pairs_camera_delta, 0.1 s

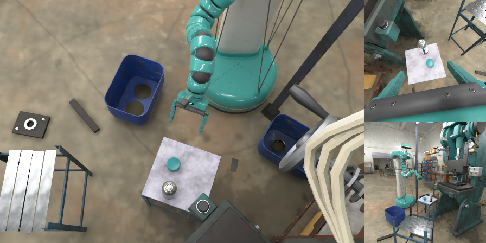R 14 11 1171, -24 81 54, -94 -33 9, 108. Camera 1891, 4 -36 -93

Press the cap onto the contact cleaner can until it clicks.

position x=-1 y=+8 z=+21
